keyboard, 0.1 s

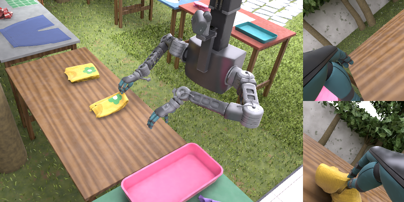R -122 1239 1594, -45 81 -39, -61 -59 -52, 0, tips 16 42 124, 22 55 127, 2 49 125, -13 47 122. L 106 1114 1171, -15 99 -8, 88 17 44, 96, tips 15 10 124, 21 -104 124, 4 -105 125, -13 -105 121. Base. Camera 1335, 4 63 77, 100 -6 0

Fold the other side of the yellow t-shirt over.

R> d2 f4 w2 k1
